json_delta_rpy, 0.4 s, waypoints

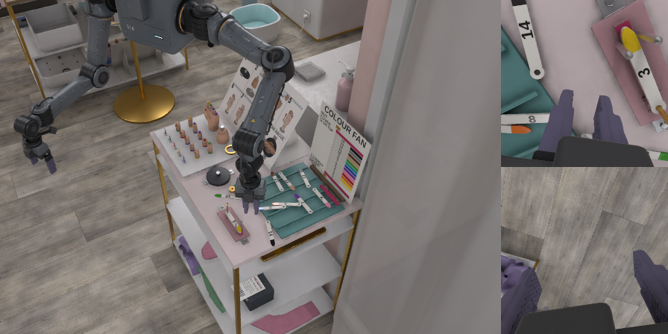R 526 -261 697, 0 0 -100, 0 -100 0, 94. L 396 636 834, 3 5 -100, 35 -94 -4, 24. Base. Camera 1297 1164 2097, -60 -36 -71, -51 86 0

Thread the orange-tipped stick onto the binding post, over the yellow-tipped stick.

{"right": {"position": {"x": -0.2, "y": 0.0, "z": -0.1}}, "left": {"position": {"x": -47.1, "y": 36.5, "z": 1.2}, "rotation": {"roll": 3.3, "pitch": 2.4, "yaw": -35.5}}}
